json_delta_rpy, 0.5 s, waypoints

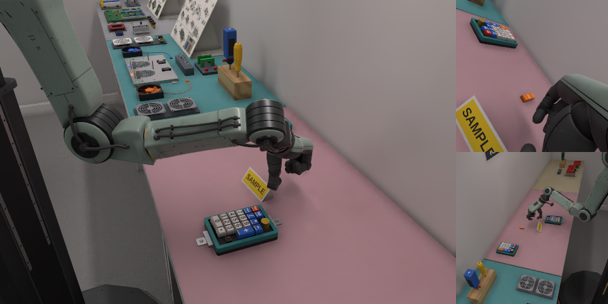R 567 125 51, 4 6 -100, 48 88 7, 21, tips 22 27 129, 23 82 131, 8 53 90, -13 48 80. Base. Camera 533 -621 603, -12 83 -54, 99 14 0

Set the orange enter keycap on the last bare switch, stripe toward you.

{"arm": {"position": {"x": 31.6, "y": 74.6, "z": -10.1}, "rotation": {"roll": -0.7, "pitch": 0.9, "yaw": 33.8}, "grip": 0.13, "thumb": {"thumb_x": 0.1, "thumb_y": 3.9, "thumb_z": -0.3}, "index": {"index_x": 0.0, "index_y": -3.0, "index_z": -0.2}, "middle": {"middle_x": 0.0, "middle_y": 0.1, "middle_z": 0.4}, "ring": {"ring_x": 0.0, "ring_y": 0.0, "ring_z": 0.4}}, "base": {"forward": -0.2, "left": 0.0, "turn_left": 0.0}}
